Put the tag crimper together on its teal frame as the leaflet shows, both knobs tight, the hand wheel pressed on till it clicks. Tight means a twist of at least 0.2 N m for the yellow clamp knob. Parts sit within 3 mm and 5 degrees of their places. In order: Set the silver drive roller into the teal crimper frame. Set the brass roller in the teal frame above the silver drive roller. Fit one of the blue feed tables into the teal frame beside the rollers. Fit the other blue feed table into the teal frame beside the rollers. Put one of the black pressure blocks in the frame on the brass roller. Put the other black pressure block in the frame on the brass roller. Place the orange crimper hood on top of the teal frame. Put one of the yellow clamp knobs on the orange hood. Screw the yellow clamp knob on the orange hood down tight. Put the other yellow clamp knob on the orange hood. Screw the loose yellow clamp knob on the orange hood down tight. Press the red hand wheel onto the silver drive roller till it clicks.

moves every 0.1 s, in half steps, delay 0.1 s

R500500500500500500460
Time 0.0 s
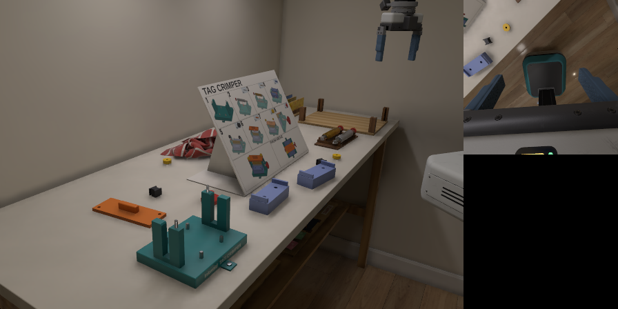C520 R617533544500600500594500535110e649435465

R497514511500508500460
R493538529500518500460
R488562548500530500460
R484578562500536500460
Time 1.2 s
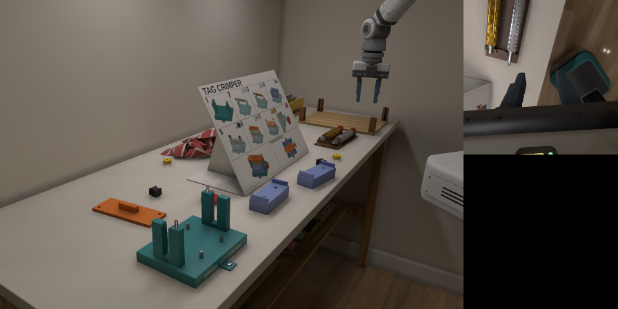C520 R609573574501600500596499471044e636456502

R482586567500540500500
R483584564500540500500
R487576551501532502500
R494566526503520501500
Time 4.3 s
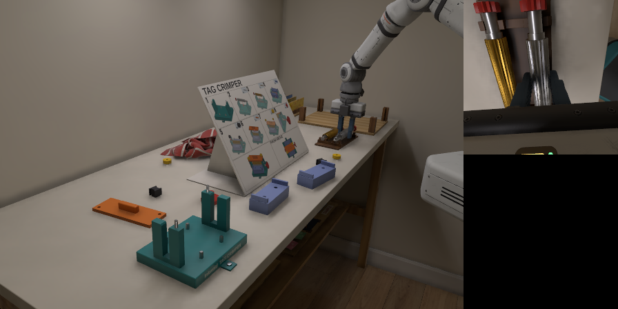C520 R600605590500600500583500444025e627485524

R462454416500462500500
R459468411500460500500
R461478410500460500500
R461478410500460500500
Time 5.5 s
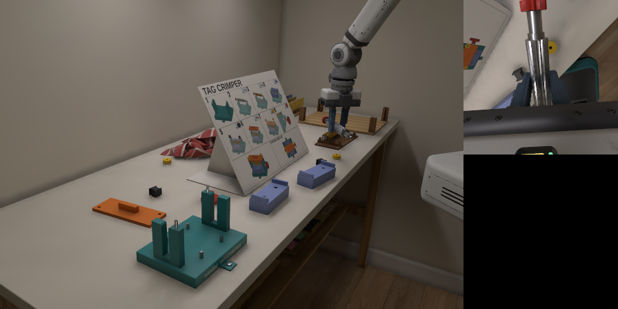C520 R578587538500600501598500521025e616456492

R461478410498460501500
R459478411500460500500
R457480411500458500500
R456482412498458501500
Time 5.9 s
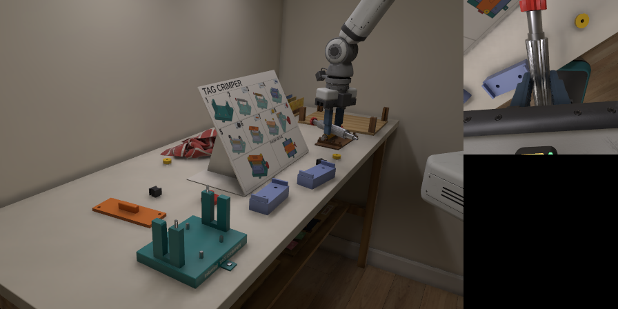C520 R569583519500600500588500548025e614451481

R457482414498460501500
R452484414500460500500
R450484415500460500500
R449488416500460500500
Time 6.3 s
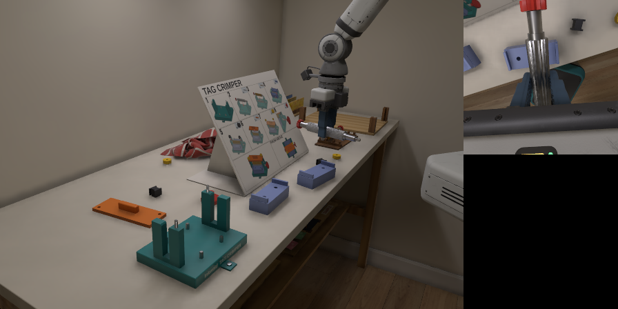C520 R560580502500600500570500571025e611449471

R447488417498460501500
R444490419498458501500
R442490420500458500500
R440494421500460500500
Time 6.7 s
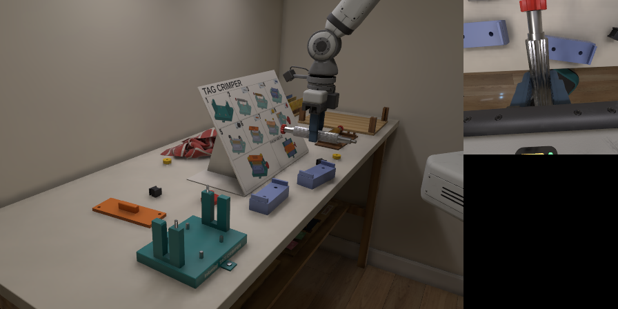C520 R549578485500600500547500588025e607449462

R438494422500460500500
R438496425498460501500
R436496426498460501500
R433498425498460501500
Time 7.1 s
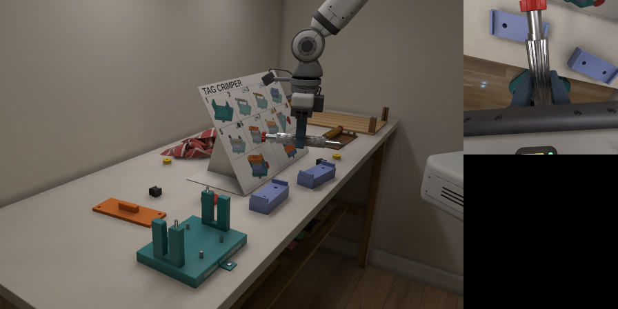C520 R537577469500600500520500598025e601451455

R433498425500458500500
R433498425501458502500
R433498425501460502500
R431496426498460501500
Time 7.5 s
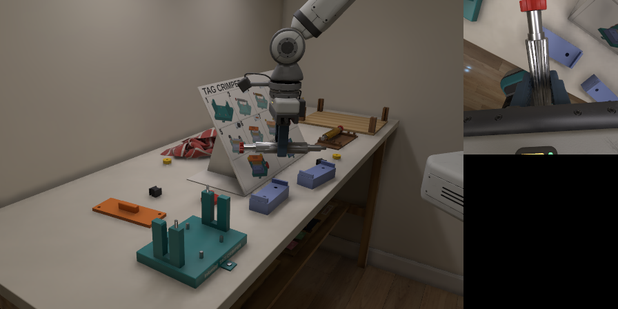C520 R523577454500600500491500600025e593456448

R431498426498460501500
R431498426500458500500
R433498425500458500500
R433498425500460500500
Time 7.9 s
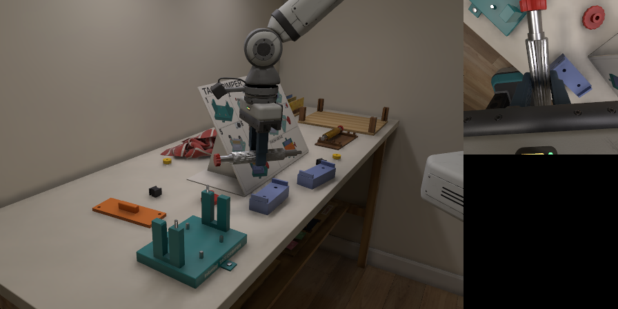C520 R510576439500600500463500593025e585463441

R434498427498460501500
R434498427499460503500
R431498426499460503500
R432500428500460500500
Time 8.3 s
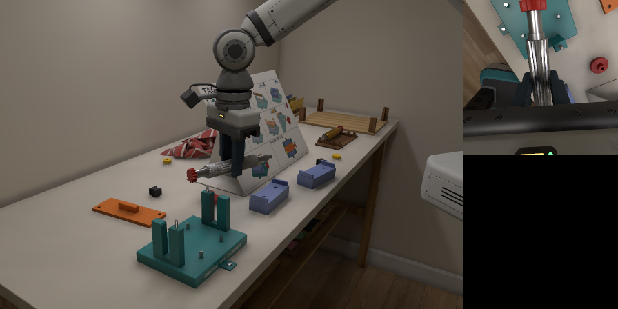C520 R496576424500600500438500579025e577473434

R443510438500460500500
R457524451500464500500
R475538472499476503500
R490544490499488503500
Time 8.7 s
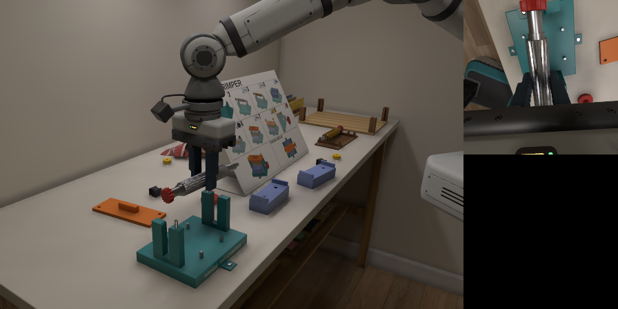C520 R484579411500600500419500559025e570486427

R498530501
R501510502500498500500
hold
hold
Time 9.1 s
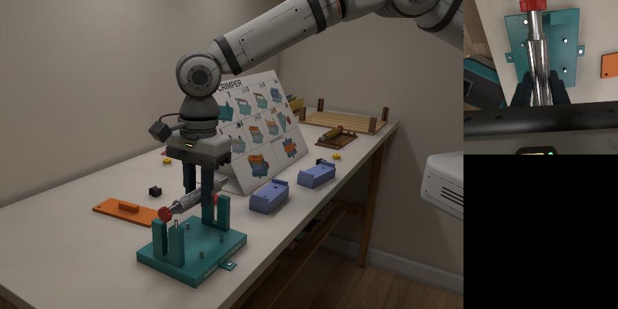C520 R483585410499600500416500554025e568490426

hold
R494506501
R489516504502498499500
R487524505
R490524503
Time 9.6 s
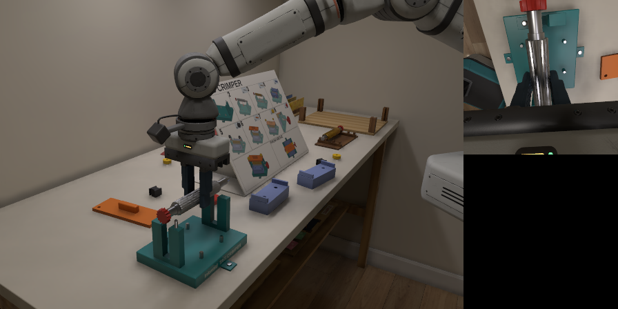C520 R482587410500600500416500554025e567492426

R497524499
R500528500
R500540500
R500550500
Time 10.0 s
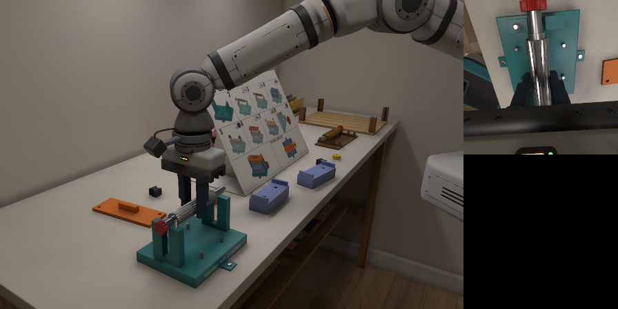C520 R481592411500600501415500553025e565497426

R502554499
R502548499
R502538499
R502528499
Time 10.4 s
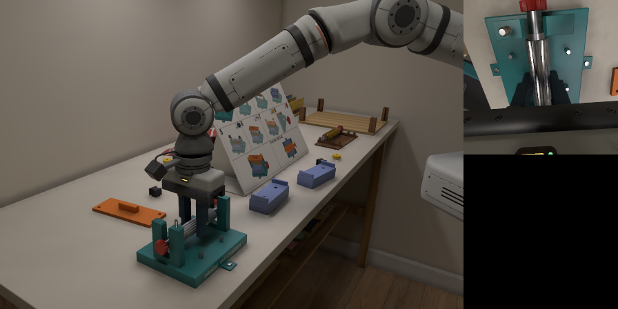C520 R481602411500600501415500553025e563503426

R502514499
hold
hold
R502502499499498498515
hold
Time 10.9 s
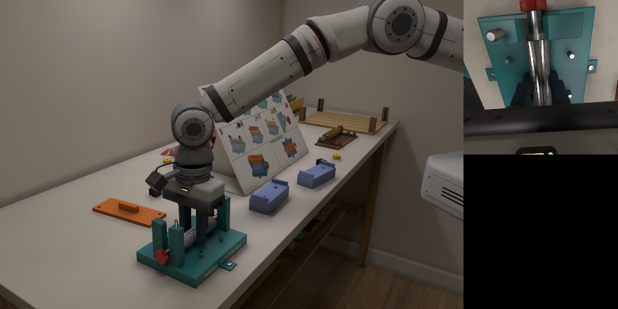C520 R481606411500600501415499553025e562505425

hold
hold
hold
hold
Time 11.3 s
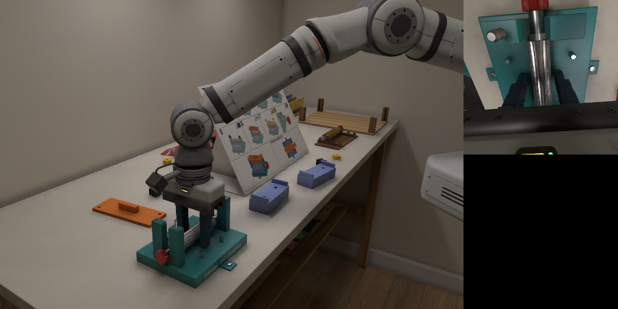C520 R481607410501600501415500553040e562506425

R500482500
R500454500
R500420500
R501398502
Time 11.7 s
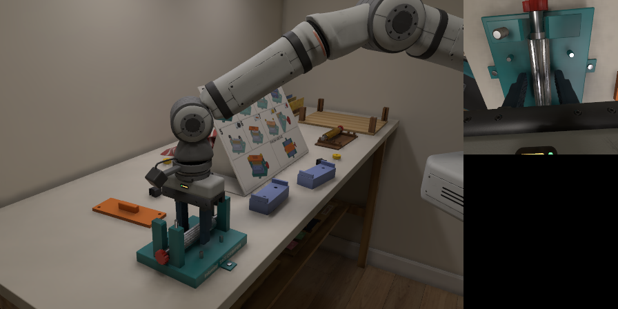C520 R481603410501600501415500553040e563503426

R506390510500502500504
R515394526
R528418551
R544456579
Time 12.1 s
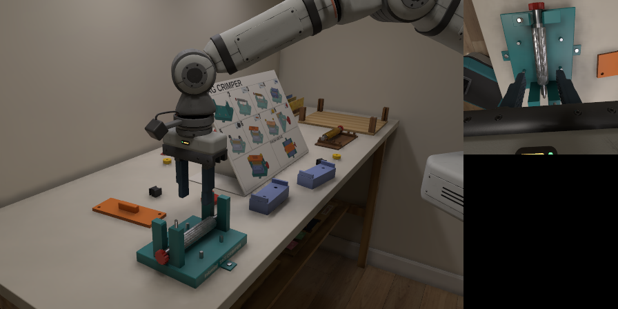C520 R482582413500600501415500553044e568490427

R555490598
R559504602
R559508602500502500500
R558508603
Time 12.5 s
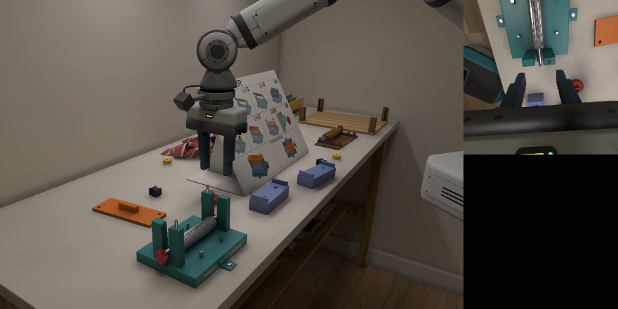C520 R492577430500600500415500553044e575476436

R558510603
R558510603
R559508602
R558508603
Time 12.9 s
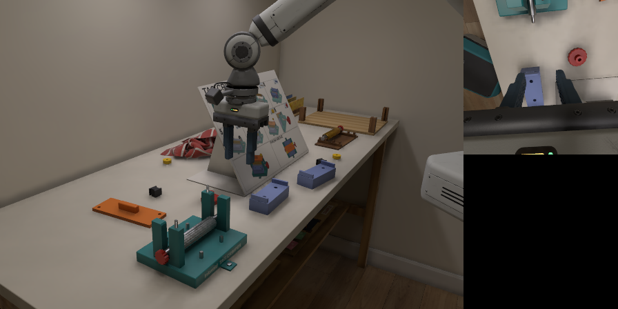C520 R503579451500600500416500554044e581468447

R558508603
R558508603500502500500
R558508603
R558508603
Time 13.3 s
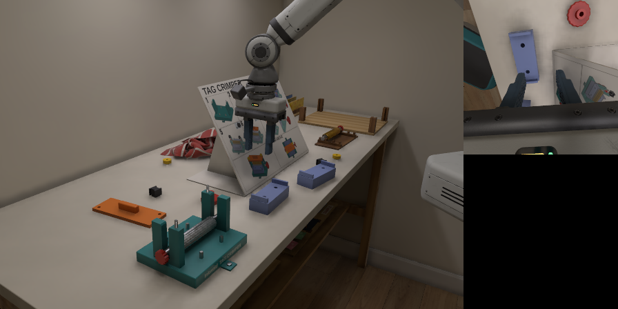C520 R515581472500600500416500554044e587463457

R557510601
R557510601502502499500
R559508602
R559508602
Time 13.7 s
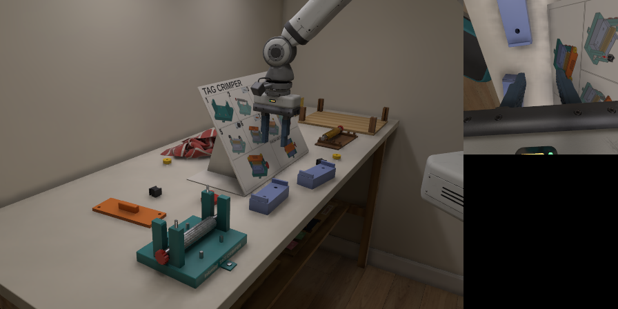C520 R527582493500600500417500555044e592461468

R558508603
R558510603
R558508603
R557508601
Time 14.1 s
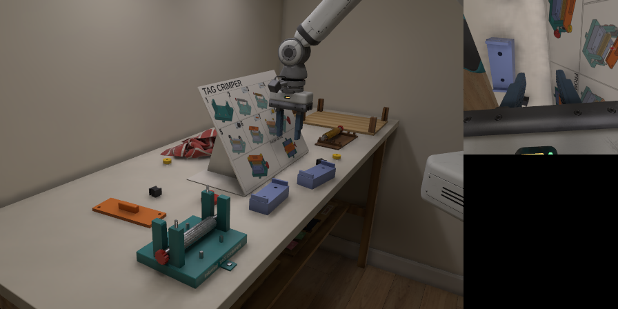C520 R539584513500600500417500555044e597462479

R557508601500502500500
R557510601
R558508603
R558508603
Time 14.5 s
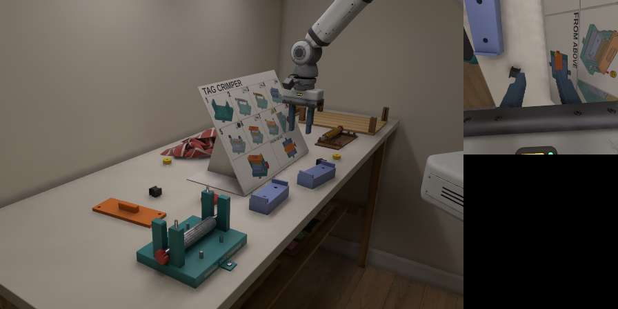C520 R550586534500600499417500556044e603464490

R558508603
R558508603502502499500
R558508603
R557508601
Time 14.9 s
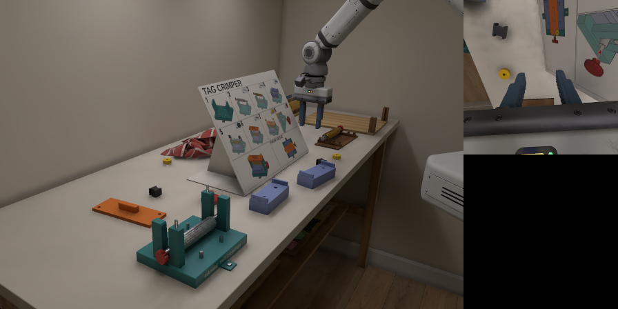C520 R562588555500600499418500557044e608469501

R557510601
R558508603
R558508603
R559508602
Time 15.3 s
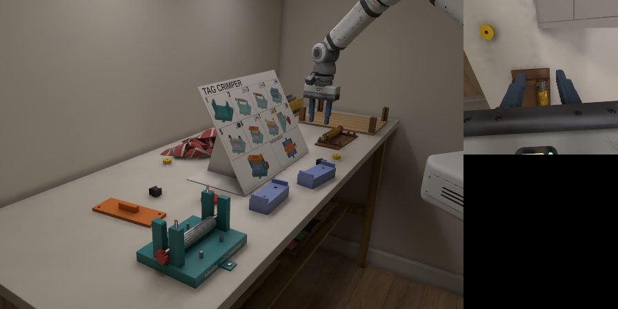C520 R573590576500600500418500557044e614476512

R555516595501502502500
R547528584
R534540561
R519548535
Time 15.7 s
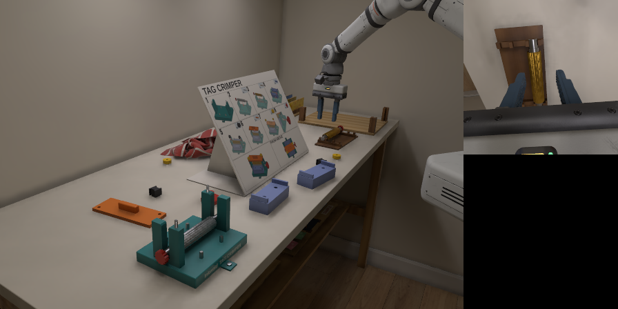C520 R584593595499600500418500558044e620487523

R508540514
hold
R498504501
hold
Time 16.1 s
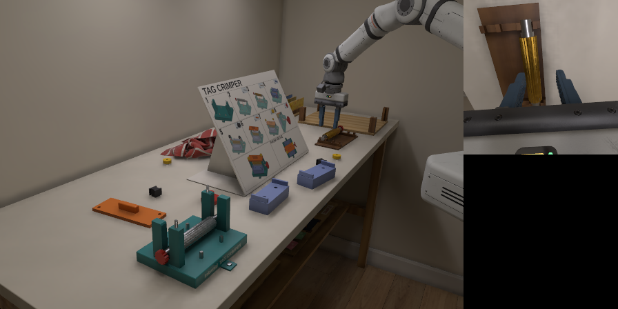C520 R587601600500600500418500558044e621494527

hold
R512516493
R523534487499502498500
R521548488
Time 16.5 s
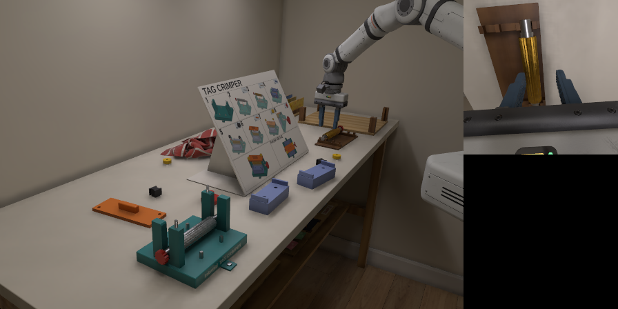C520 R587602600500600500418500558044e621494527

R509546495
R502530499
hold
hold
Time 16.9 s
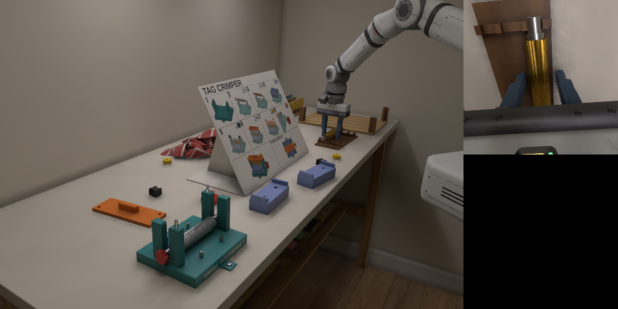C520 R590610598500600499419501558044e621498528

R500498500502500499460
R500498500500500500460
R500498500500500500460
R500500500500500500460
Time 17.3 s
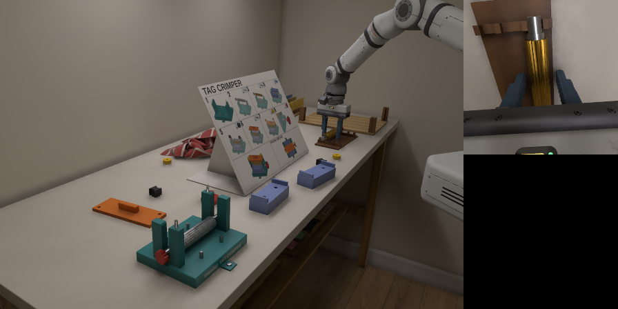C520 R590610598501600500419501558041e621498528

R500500500
hold
hold
hold
R499470494500502500500
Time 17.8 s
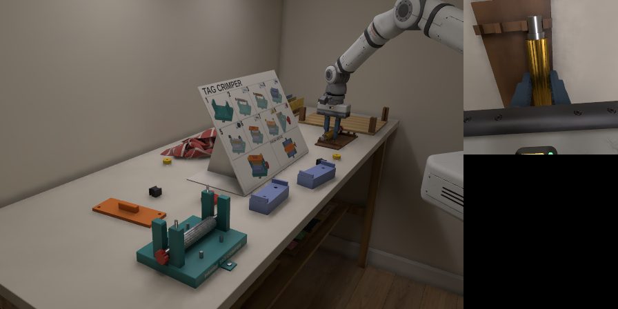C520 R590610598501600500419501558025e621498528

R493442483500506500500
R482428455501518502500
R472438426500530500500
R465456409500538500500
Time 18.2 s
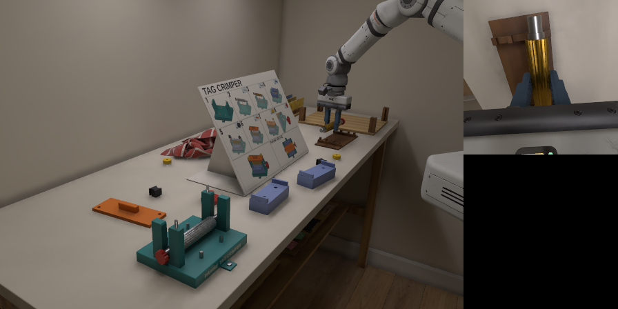C520 R588600592500600500424500565025e621490525

R463470406499540498500
R463482404500542500500
R463482404500542500500
R464482403498542501500
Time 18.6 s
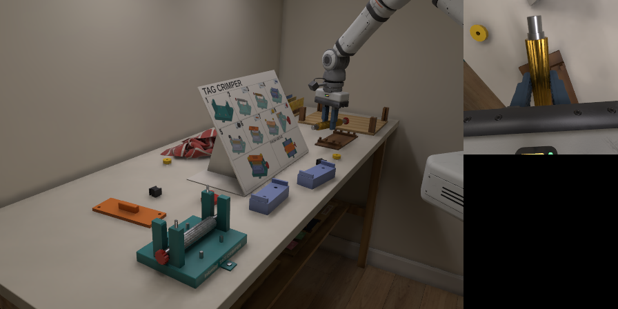C520 R580595574500600501445500584025e617476514

R465480405498540501500
R463482406498540501500
R463482404499542498500
R464482403499542498500
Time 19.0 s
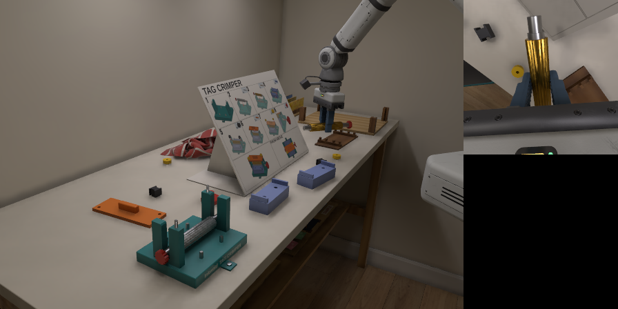C520 R573591554500600500471500596025e614467503

R463482406500542500500
R463482406498542501500
R463482404498542501500
R463482404500540500500
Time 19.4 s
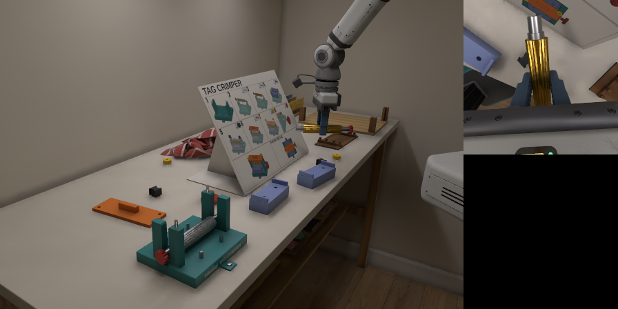C520 R566588535500600500501500600025e610460492

R463482404500540500500
R462482407500542500500
R458484409498542501500
R457486410498542501500
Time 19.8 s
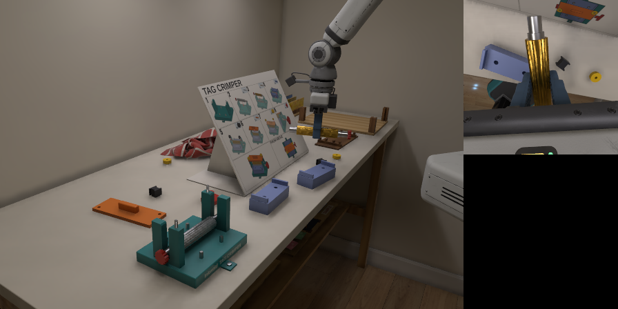C520 R558585516500600501529499596025e607455481

R454488409498540501500
R452488410500540500500
R450488411500542500500
R448490415500542500500
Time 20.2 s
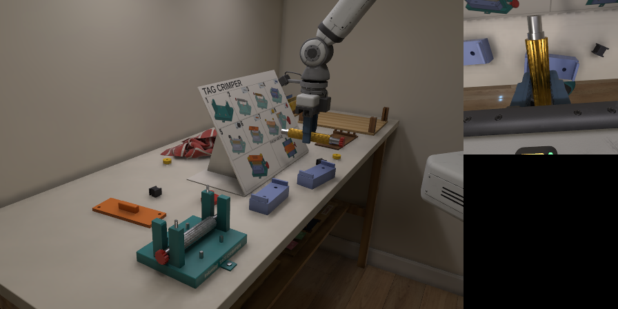C520 R548583498500600501555499584025e604453471

R446492416498542501500
R442494416497542499500
R440494417498542501500
R438496418500540500500
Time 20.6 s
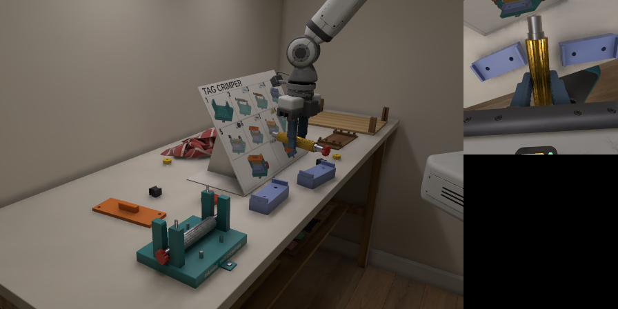C520 R537581480501600500577499564025e599454462

R438498418500540500500
R435498420500542500500
R435500420498542501500
R434498422498542501500
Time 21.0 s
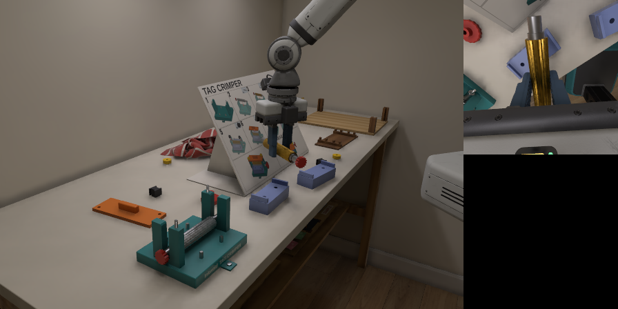C520 R524581464501600501592499539025e592458454

R436498421498540501500
R435498420500540500500
R435498420500542500500
R435498420500542500500
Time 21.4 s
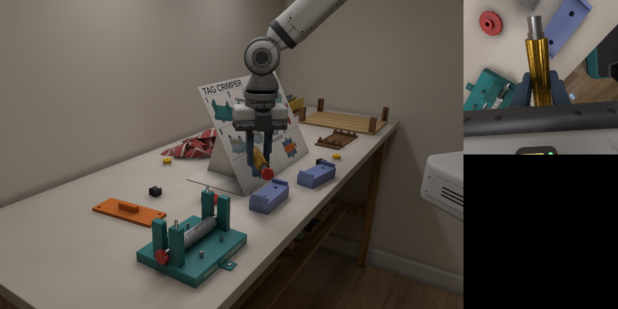C520 R511581448501600500599499512025e585464446

R434498422501542502500
R433498421501540502500
R435498420498540501500
R435498420498542501500
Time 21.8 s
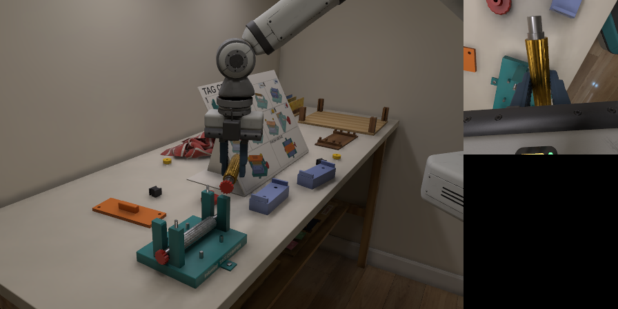C520 R497581432501600501598499483025e577472438

R436498421500542500500
R436500421500540500500
R438502427500536500500
R459518452499528503500
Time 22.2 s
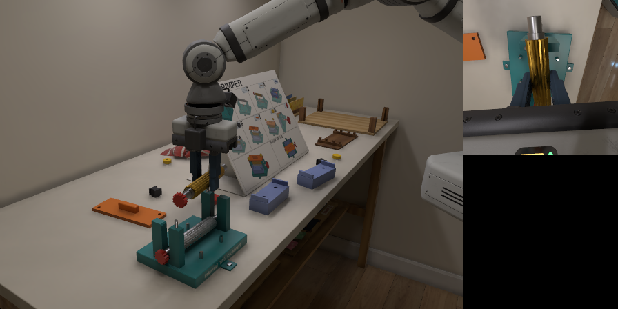C520 R484581416501600500589499455025e570485430

R481532478499516503500
R495526496
R500510500500502500500
R500500500
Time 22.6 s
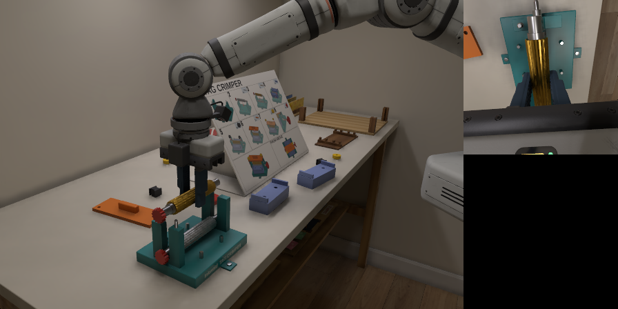C520 R480586411500600500584500446025e566494427

hold
hold
R502510499
R503520498
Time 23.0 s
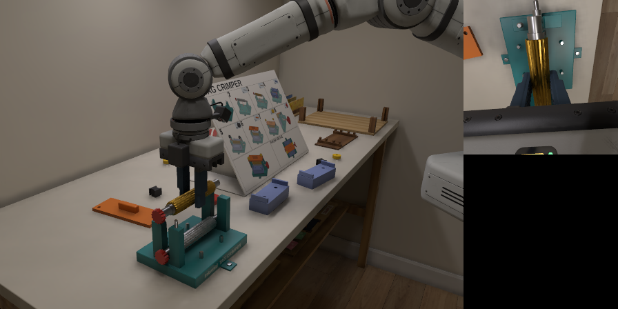C520 R480586411500600500584500446025e566495427

R503528498501502502500
R502528499
R502534499
R500542500
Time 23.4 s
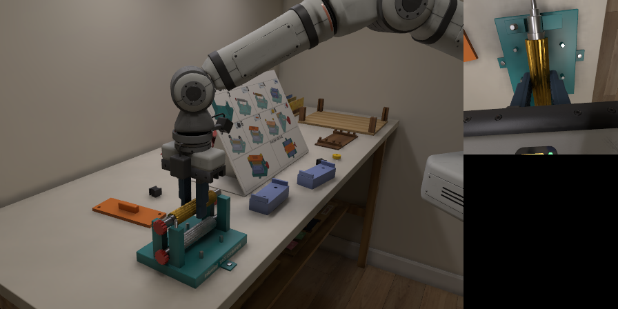C520 R481592411500600501584501445025e565496426

R502542499
R500530500
R500514500
hold
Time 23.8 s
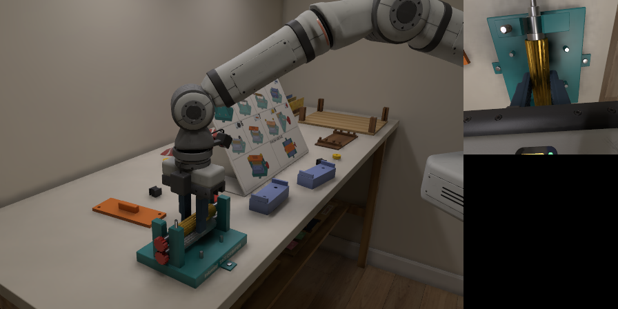C520 R480600411500600501584501446025e564500426

hold
R503502501499500498515
hold
hold
hold
